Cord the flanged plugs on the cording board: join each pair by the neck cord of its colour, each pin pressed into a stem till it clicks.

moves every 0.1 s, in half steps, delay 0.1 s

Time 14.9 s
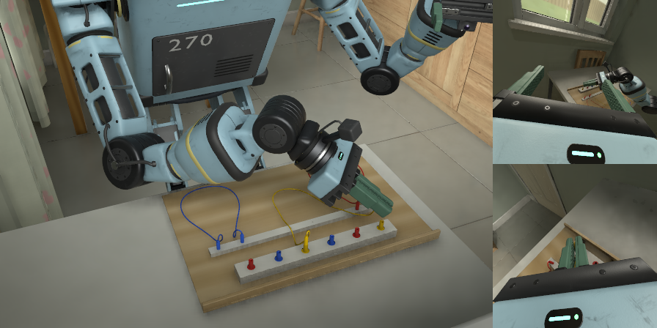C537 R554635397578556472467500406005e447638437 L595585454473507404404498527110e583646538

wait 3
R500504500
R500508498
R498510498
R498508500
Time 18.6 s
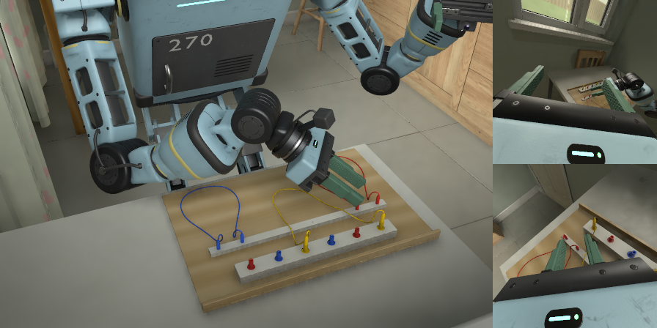C537 R546637411579558480475500403036e439644441 L595585454473507404404498527110e583646538

R506526498
R504530498
R502524500
R500514500
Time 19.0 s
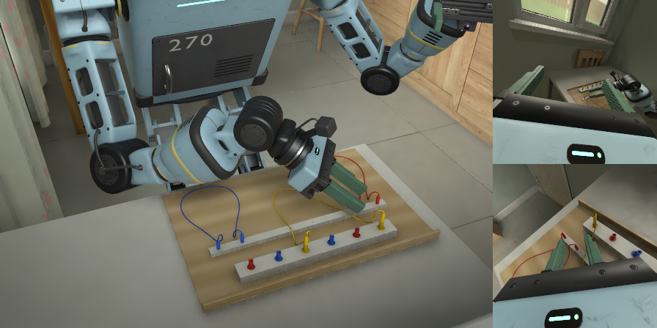C537 R547641411579558480475500403036e438645442 L595585454473507404404498527110e583646538

R500504500
hold
R500500500500500500464
hold
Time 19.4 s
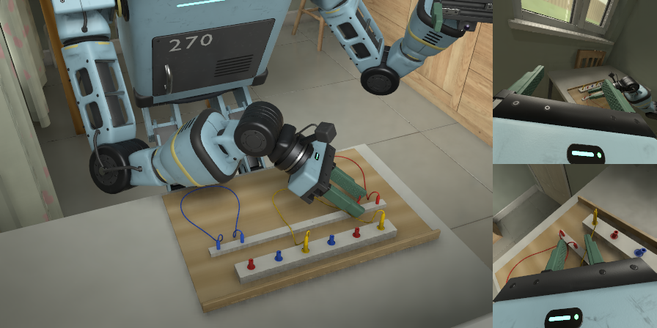C537 R547643411579558480475500403035e438646443 L595585454473507404404498527110e583646538

hold
hold
hold
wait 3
R500486500
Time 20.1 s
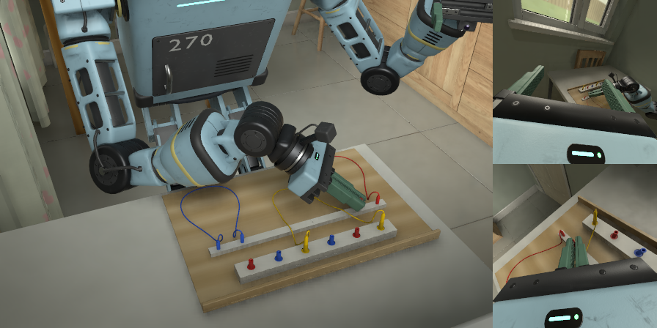C537 R547643411579558480475500403004e438646443 L595585454473507404404498527110e583646538

R500470500
R498456498500504500500
R488452492500508500500
R462460474500514500500
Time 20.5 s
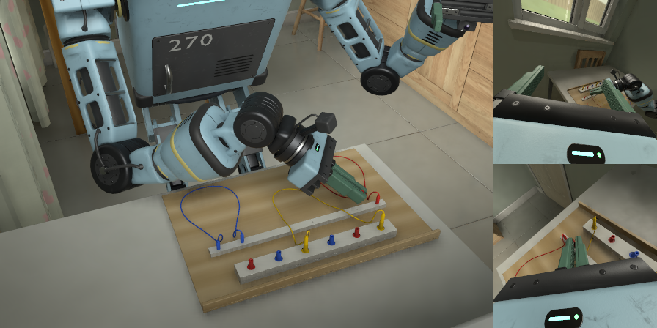C537 R547637410579558479474500403004e439644441 L595585453473507404404498527110e583646538

R436476458500518500500
R420490450500518500500
R416498448500518500500
R416498446500518500500e446508500
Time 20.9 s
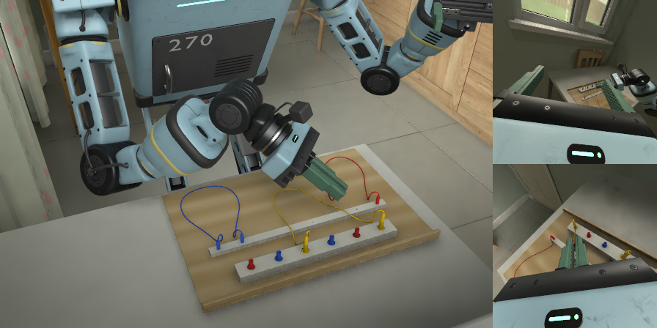C537 R534631402576557469463500407004e433644439 L595585454473507404404498527110e583646538

R416498446500518500500e448506502
R416500446500518502500e446502500
R418500448500516502500e448500500
R426502448500514500500e452500500
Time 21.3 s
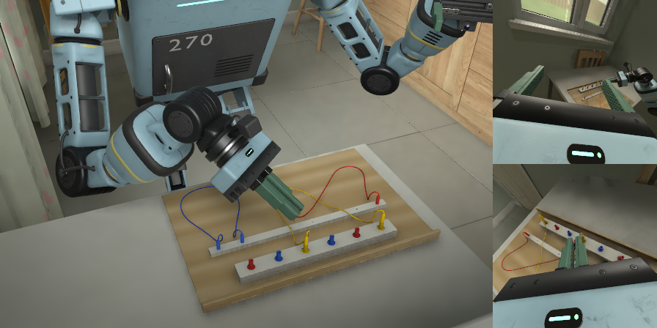C537 R516631391571558459450500413004e421646439 L595585454473507404404498527110e583646538

R438508448500514500500
R460512452
R480514460
R492512478
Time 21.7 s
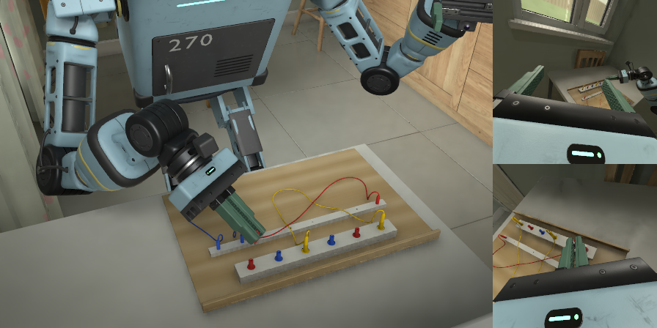C537 R502632380567558453443500418004e412645439 L595585454473507404404498527110e583646538

R498510494
R500506500500502500500
R500504500
hold
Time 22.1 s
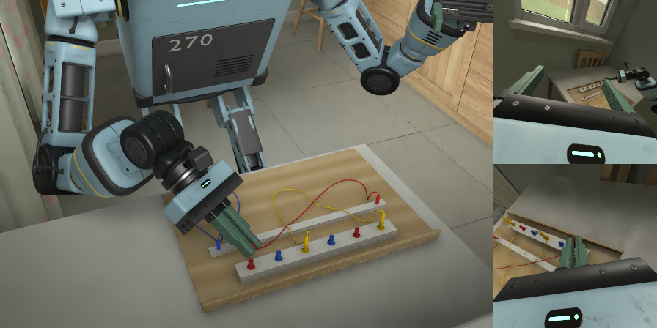C537 R501635377567558453442500418004e411645439 L595585454473507404404498527110e583646538

hold
hold
R500502500
R500506502
R500508502
